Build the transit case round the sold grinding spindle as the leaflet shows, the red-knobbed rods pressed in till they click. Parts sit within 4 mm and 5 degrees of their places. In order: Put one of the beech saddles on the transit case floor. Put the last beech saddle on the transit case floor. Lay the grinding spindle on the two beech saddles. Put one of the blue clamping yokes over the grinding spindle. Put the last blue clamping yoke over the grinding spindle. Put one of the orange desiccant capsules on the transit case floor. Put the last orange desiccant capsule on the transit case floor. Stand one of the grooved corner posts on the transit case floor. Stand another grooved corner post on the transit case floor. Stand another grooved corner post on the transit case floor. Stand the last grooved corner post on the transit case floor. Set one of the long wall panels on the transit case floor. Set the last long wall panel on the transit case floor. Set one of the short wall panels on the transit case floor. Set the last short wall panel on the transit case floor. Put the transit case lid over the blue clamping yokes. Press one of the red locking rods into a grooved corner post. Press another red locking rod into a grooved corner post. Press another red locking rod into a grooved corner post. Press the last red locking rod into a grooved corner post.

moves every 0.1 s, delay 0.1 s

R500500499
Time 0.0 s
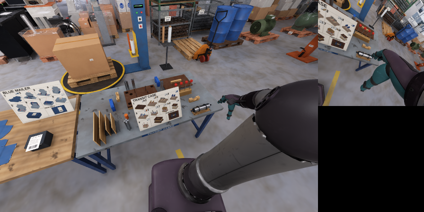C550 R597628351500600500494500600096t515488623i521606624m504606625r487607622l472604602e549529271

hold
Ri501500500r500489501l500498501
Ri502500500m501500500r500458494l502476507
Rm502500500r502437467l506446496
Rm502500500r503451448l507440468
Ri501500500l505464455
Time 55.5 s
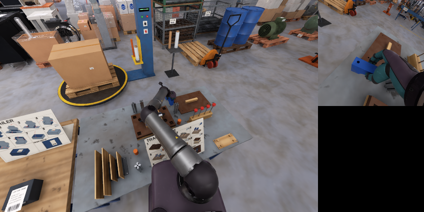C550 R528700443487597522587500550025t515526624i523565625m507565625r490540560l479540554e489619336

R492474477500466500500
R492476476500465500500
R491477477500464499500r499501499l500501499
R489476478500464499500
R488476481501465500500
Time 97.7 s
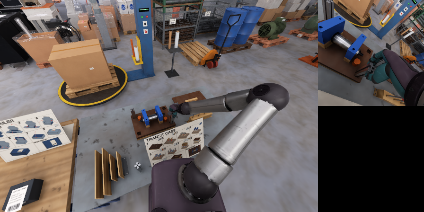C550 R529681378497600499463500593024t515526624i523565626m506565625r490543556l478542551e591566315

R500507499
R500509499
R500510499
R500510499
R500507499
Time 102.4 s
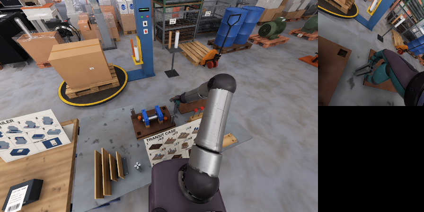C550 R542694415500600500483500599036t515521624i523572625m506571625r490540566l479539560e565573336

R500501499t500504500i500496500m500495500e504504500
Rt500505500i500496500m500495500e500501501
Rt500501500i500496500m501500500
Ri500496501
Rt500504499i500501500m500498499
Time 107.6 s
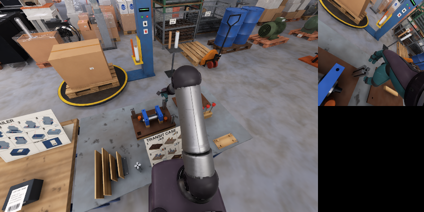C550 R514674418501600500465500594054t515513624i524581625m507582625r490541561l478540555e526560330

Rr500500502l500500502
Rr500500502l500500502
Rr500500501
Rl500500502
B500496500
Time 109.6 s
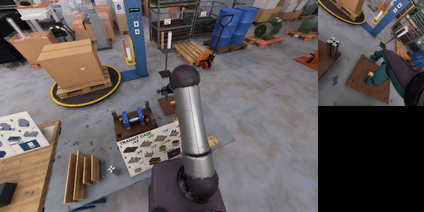C550 R514671418501600500465500594054t515512624i524581625m507581626r490540566l479539559e524559329

hold
hold
R501491499
R500481497
R495469490497499500500
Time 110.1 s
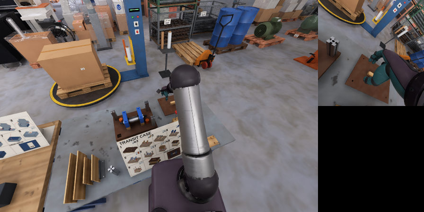C550 R515670418501600500465500594054t515512624i524581625m507581626r490540566l479539559e524558328

R488462479494497500500
R478460466491495500500
R471461455488493500500
R466465447487492500500
R464469443486491500500
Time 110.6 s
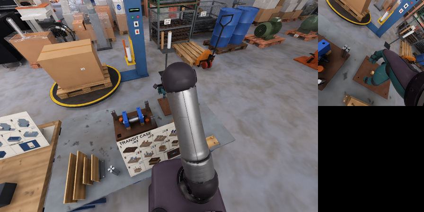C550 R507655406501600490460510591054t515512624i524581625m507581626r490540566l479539559e517550318

R463474440487491501500e487480462
R462477439487491501500
R461480437489491502500
R460482436490491502500
R460484435492491503500
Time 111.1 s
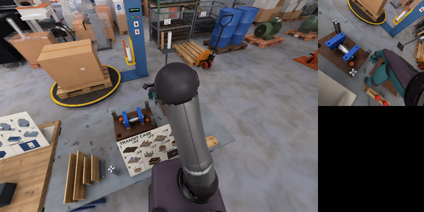C550 R491645381502596474448524582054t515512624i524581625m507581626r490540566l479539559e512541301

R460487435493491503500
R460489435495491503500
R460491435497491503500
R459494434499490503500
R459496433500490503500
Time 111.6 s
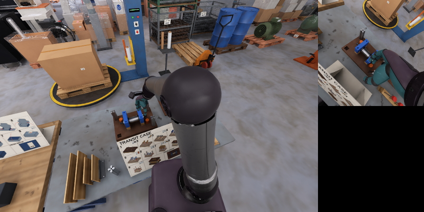C550 R474640354503594467437527573054t515512624i524581625m507581626r490540566l479539559e516534286

R459499433502491504500
R460501433503491504500
R460505433505491504500
R461509433506491503500e505497479
R461514434508491503500e498499482
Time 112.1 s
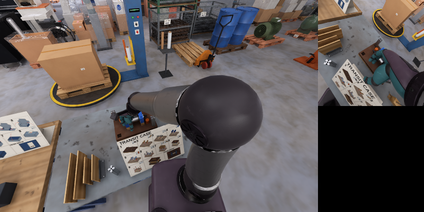C550 R457641327502596471427521565054t515512624i524581625m507581626r490540566l479539559e522531275

R461518435509491503500e491501483
R462524436511491503500e481504483
R464530438511491503500e469507478
R466538442512492503500
R469546447511493503500
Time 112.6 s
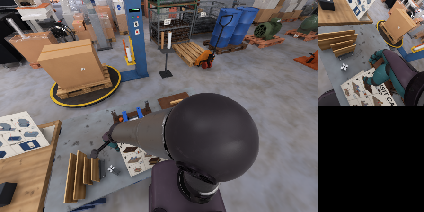C550 R440651301502599485419510557054t515512624i524581625m507581626r490540566l479539559e517531267

R474555455511494502500
R480560464509495502500
R487560475507496501500e442534490
R493555484e450533502
R497545492e460528508
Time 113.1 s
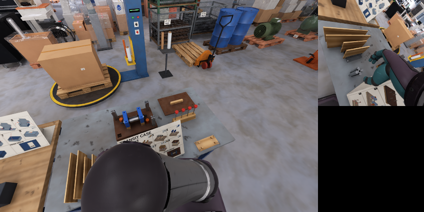C550 R431674286501600499414501551054t515512624i524581625m507581626r490540566l479539559e494542256

R500534497e470523508
R500520499500500501500
R501510499
hold
R501500500
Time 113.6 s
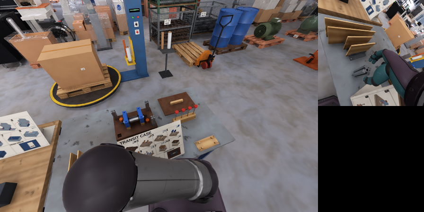C550 R430685285500600500414500551054t515512624i524581625m507581626r490540566l479539559e482551258

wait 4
R501499501
R501499502
hold
hold
hold
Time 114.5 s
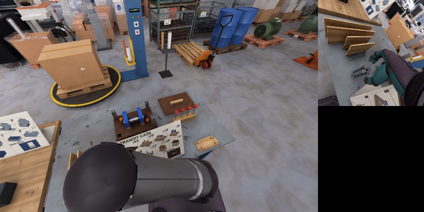C550 R430685285500600500414500551054t515512624i524581625m507581626r490540566l479539559e482551258

R501508500500499500500t500505500i500495500m499495500
R501516500
R501524500t500505500i500495500m500495500
R501525500500499500500t500504500i500495500m500495500
R501521500t500504500i500495500m500495500
R501514500t500504500i500495500m500495500
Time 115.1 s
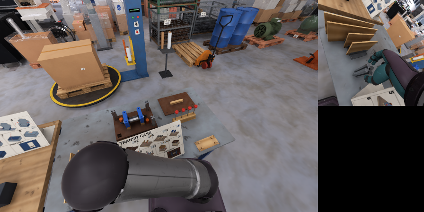C550 R430691285500600500413500550042t515518625i524575625m506575626r490540566l479539559e477555261

R501508500t500504500i500495500m500495500
Rt500505500i500495500m500495500
Rt500505500i500495500m500494500
Rt500505500i500495500m500494500
Rt500501500i500499500m500499500
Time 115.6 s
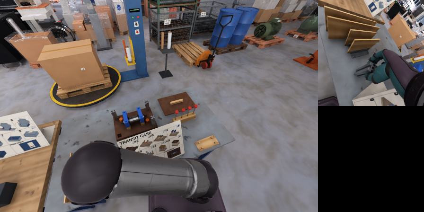C550 R430695285500600500413500549028t515524625i524567625m506567626r490540566l479539559e474559262

Rt500509498i499497499m500497498r500500499
Rt501517495i499494498m500494497r500500497l500500498
R501498500t502521494i499491497m500491496l501500497
R501490500m499490496r500500497
R501480502t502520494i499489497m499489496r500500497l501501497
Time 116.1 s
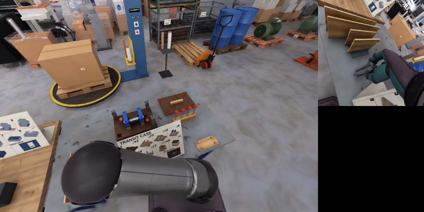C550 R430696285500600500413500549024t515527624i524566625m507566625r490540564l479539557e474559262

R500468510r500500497
R499458520r500500497l500500498
R497452536r500500497l500500498
R495450548500498500500
R494453558500496500500
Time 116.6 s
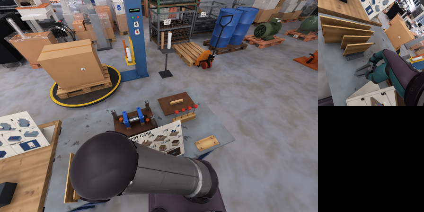C550 R429683291500600500413500549024t515527624i524565625m506565625r490540559l479539554e483549264

R494457563500493500500i498490497r500501498l500501499
R494465561500490500500
R495472556500487500500
R496479550500485500500r499501499l500501499
R496484547500482500500
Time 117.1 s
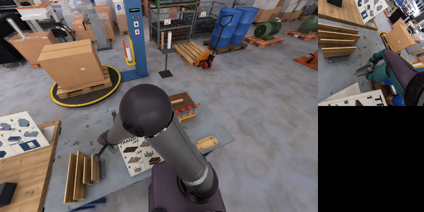C550 R426667314501600500408501540024t515527624i524565625m506565625r491541557l479540552e499542287

R496488544500480501500
R496492543500477501500r500502499e541531576
R496497543500472501500e541542576
R496503542500468501500
R497512539499466501500
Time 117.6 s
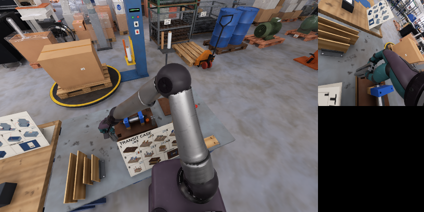C550 R424663332502600500401502510024t515527624i524565625m506565625r490543556l478541551e514551318

R498521534499468502500
R499531527499473501500
R500536518500481501500
R500534509500489501500
R501526503500495501500
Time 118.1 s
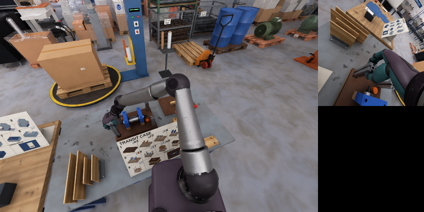C550 R422672346501600500405501468024t515527624i524565625m506565625r490543556l478541551e522576340

R501515500
hold
hold
hold
hold
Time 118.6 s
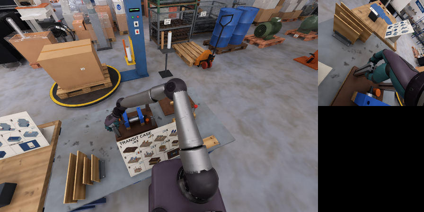C550 R422680347500600500407500464024t515527624i524565625m506565625r490543556l478541551e521583343

hold
hold
R501498498
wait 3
R502501499
R502503499500499500500
R502504499
R501504499
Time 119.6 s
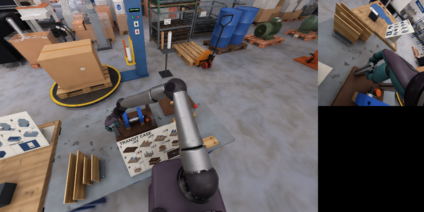C550 R422680347500600500407500464024t515527624i524565625m506565625r490543556l478541551e521583343

R501504499
R501505499
R501507499
R501508499
R501510499
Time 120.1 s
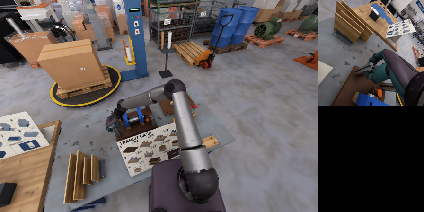C550 R422683347500600500407500463024t515527624i524565625m506565625r490543556l478541551e521585344

R501510499t501520494
R501507499
hold
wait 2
Rt500510498i499495499m500495499
R501497499t501500500i500499500m500499500
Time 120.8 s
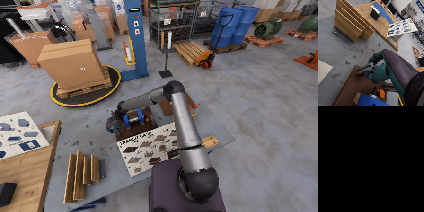C550 R422686347500600500407500463024t515527624i524565625m506565625r490543556l478541551e520587345

R501490499t500498500i500502500m500502500
R501481498t500496500i500504500m500504500
R500466497t500494500i500508500m500509500r500499502l500499502
R497456493r500497503l500499504
R487451482t500497500r500499505l500499503
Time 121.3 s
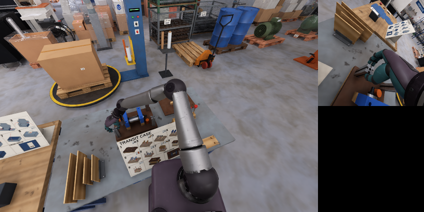C550 R422679346500600500407500463037t515520625i524572625m506572626r490542557l478541552e521584344

R476452468r500499503l501499505
R465462455r500500502
R459474446m500499500r500500502l501499504
R456487442r500500502l500500502
R455496441500501500500r500500502
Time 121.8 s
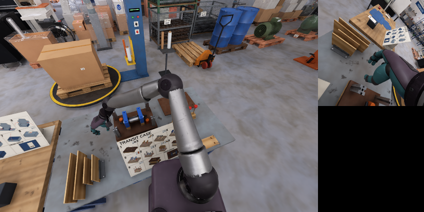C550 R410664331500600500407500463041t515519625i524574625m506575626r490541562l479539559e514572336

R454502440r500500502
R454507440r500500502
R455511440r500500502
R455515441
R456519442
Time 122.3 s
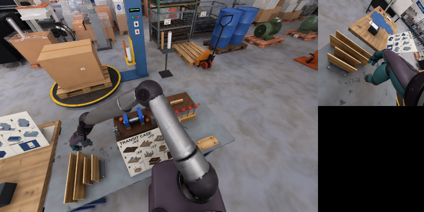C550 R391666307501600500407500464041t515519625i524574625m506574626r490541565l478539559e494570324

R456522443
R457527444
R460530447
R466533454
R473533463
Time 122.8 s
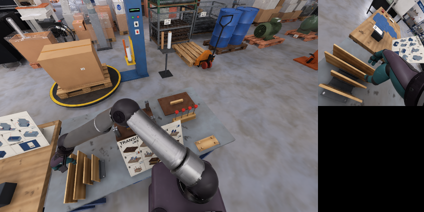C550 R373677284501600499407500464041t515519625i524574625m506574626r490541566l478539559e475579309

R483530475501501501500
R491525486
R497516494
hold
hold
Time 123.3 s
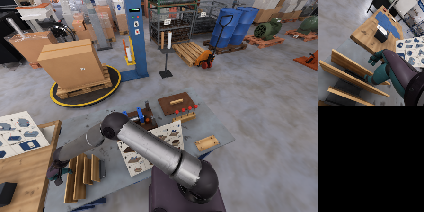C550 R367688276500600500406500465041t515519625i524574625m506574626r490541566l478539559e465588301

hold
hold
R501506500t500506500i500495500m500494500
R501512500
R501518500t500505500i500495500m500494500
R501518500t500505500i500495500m500494500
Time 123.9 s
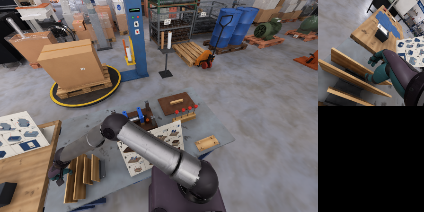C550 R366690277500600500406500465031t515524625i524570625m506569626r490541566l478539559e465590301

R501516499t500505500i500495500m500494500
R501511499t500505500i500495500m500494500
Rt500505500i500495500m500494500
Rt500505500i500494500m500494500
Rt500505500i500494500m500494500
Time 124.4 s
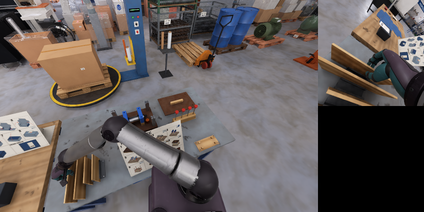C550 R366696276500600500406500465013t515532625i524561626m506559626r490541566l478539559e464594301

R501499500t500505500i500494500m500494500
Rt500505500i500494500m500494499
Rt500506500i500494500
Rt500504498i500498499m500497498
Rt501511496i499496498m500494497r500500499l501500499
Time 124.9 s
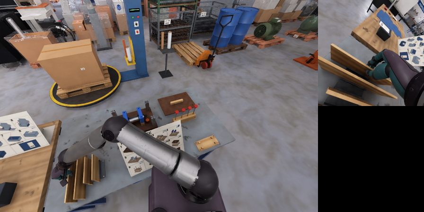C550 R366696277500600500406500465003t515535625i524554626m506554626r490541566l478539559e464594301

Rt501518493i498493496m499491495r500500497l501500497
Rt502519493i498492497m499490495
Rt502519493i498492497m499489495r500500497l501500497
R501497499r500500497
R501490499l500500498
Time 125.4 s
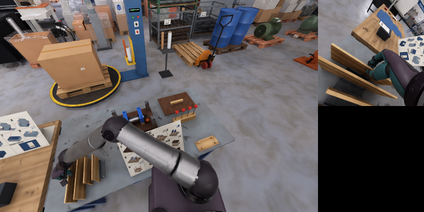C550 R366696277500600500406500465001t515537624i524553625m507553626r490541562l479539556e464594301

R501480499r500500497l500500498
R502465500
R502452501r500501497l500501498
R504439504499501500500
R507431509499503500500
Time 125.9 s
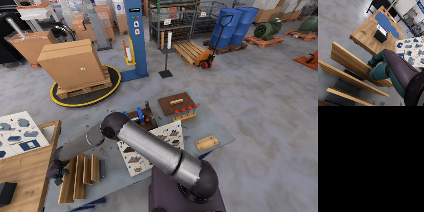C550 R367685277500600500406500465001t516537624i524554625m507552626r491541558l479540553e466588301

R512428516500506499500r499501499l500501499
R515432521500508499500
R513452517500507499500
R508474510r500501499l500501499
hold
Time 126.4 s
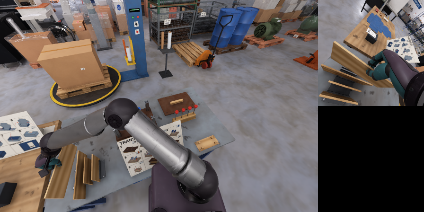C550 R370659284500600500404500473001t516537624i524554625m507552626r490542557l478541551e475570301

R501497500
hold
hold
R511481514500505500500
R520464529500511500500
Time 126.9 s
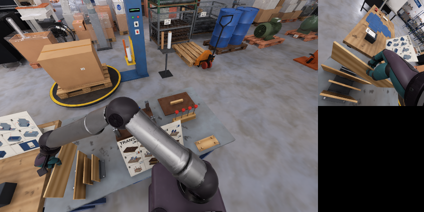C550 R371658284501600500404501474001t516537624i524554625m507552626r490543556l478542551e476568301

R528453544501516501500
R533454550501518500500
R535462554500520500500
R536468556500521500500
R538474558500522500500
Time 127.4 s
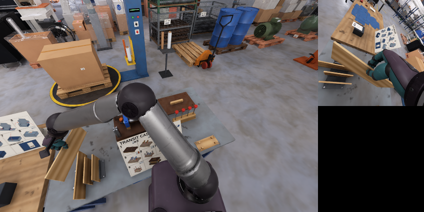C550 R382642303500600500400500497001t516537624i524554625m507552626r490543556l478542551e489555301

R539478560500522499500
R539482561500522499500
R539486561500523500500
R540490561500523500500
R540493562501523500500
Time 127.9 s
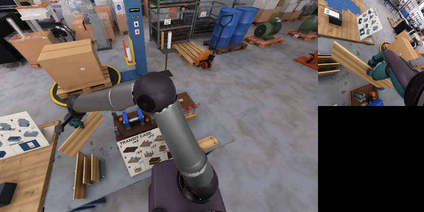C550 R397634328500600499404500529001t516537624i524554625m507552626r490543556l478542551e501546299

R540496562501523499500
R540499562501523499500
R540501561500523500500
R540503561500523500500
R540506562500523500500
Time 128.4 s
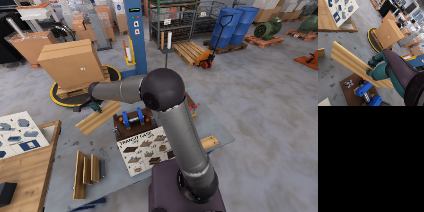C550 R413633354500600499419500559001t516537624i524554625m507552626r490543556l478542551e505543299

R540509562501523500500
R539512561501523500500
R539514560501522500500
R539518559500522499500
R538521557500521500500
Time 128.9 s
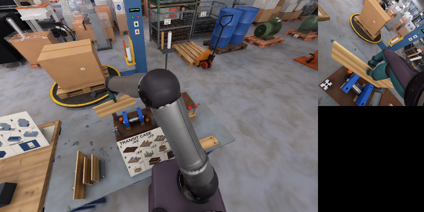C550 R429638380500600499442500582001t516537624i524554625m507552626r490543556l478542551e504546303

R533524550501519500500
R527526541501516500500t501519493i499493497m498490494
R518526527
R511523514501506500500
R506515505
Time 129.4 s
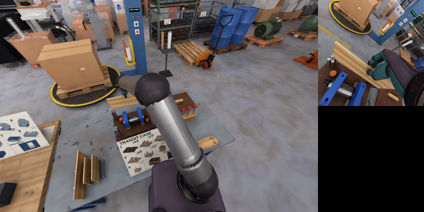C550 R440649399500600499462501593001t516537624i524554625m505552625r490543556l478542551e499554310

hold
hold
R501499499
hold
hold
R501499499500497500500
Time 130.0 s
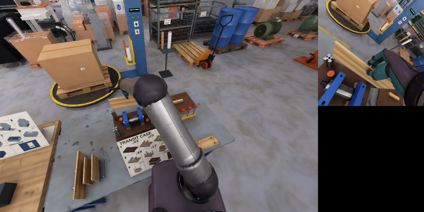C550 R441652400500600500464500593001t516537624i524554625m505552625r490543556l478542551e497556311

R501499500501494501500
R501499500501493501500
R502499501501493501500
R501499500501495501500t500519493m501491495
hold
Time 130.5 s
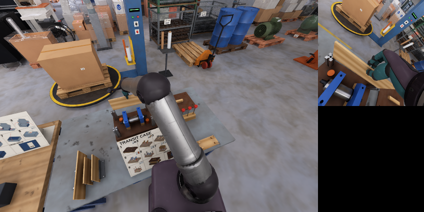C550 R441653400499600501458499591001t516537624i524554625m505552625r490543556l478542551e500555313

hold
hold
hold
hold
hold
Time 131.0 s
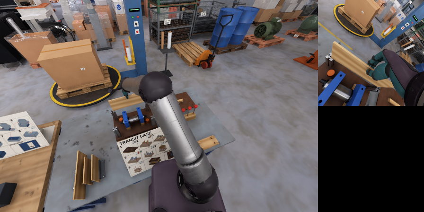C550 R441653400499600501456498590001t516537624i524554625m507553626r490543556l478542551e501555314

R502499498
hold
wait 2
R501500499500501499500
R502501499501503499500
R501501499501503499500
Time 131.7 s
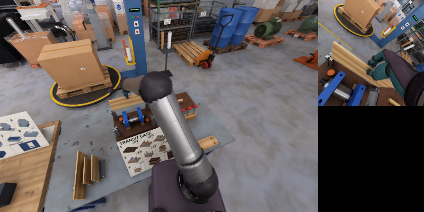C550 R441653400499600501456498590001t516537624i524554625m507553626r490543556l478542551e500556313

R501501499501503499500
R501501499
R502502499
R501503499
R501504498
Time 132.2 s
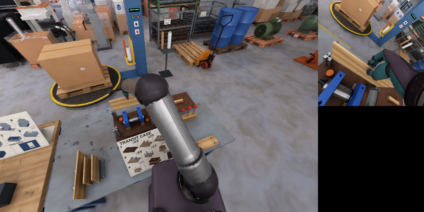C550 R441654400500600502459498591001t516537624i524554625m507553626r490543556l478542551e498556312

R501505499
R501505499
R502504499
hold
hold
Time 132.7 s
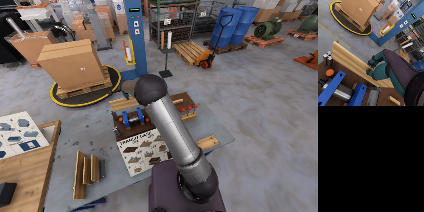C550 R441656400501600502459498591001t516537624i524554625m507553626r490543556l478542551e497557313

hold
R501505499
R501513499
R501525499
R501533499
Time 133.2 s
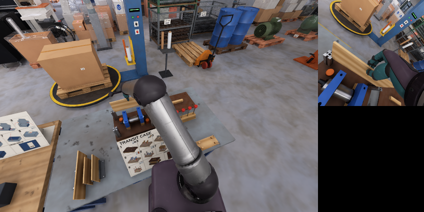C550 R441659400501600502459498591001t516537624i524554625m507553626r490543556l478542551e496558313

R501540499
R501544499
R501543499
R501539499
R501531499
